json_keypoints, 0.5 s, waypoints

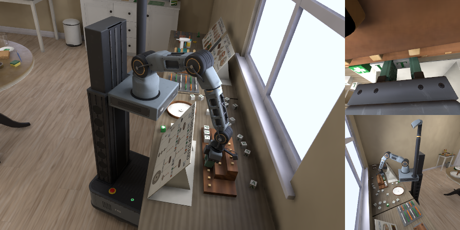R 489 -141 41, -17 -5 -98, 31 -95 -1, 27. Base. Camera 568 -1042 959, -25 76 -60, 92 38 10
{"arm": {"points": [509.6, -135.0, 159.1, 481.4, -118.4, 41.3, 496.1, -163.5, 41.0]}, "base": [0.0, 0.0, 0.000]}

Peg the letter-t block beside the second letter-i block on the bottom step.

{"arm": {"points": [509.6, -134.6, 158.2, 479.2, -111.0, 40.4, 498.5, -170.4, 40.0]}, "base": [0.2, 0.0, 0.000]}
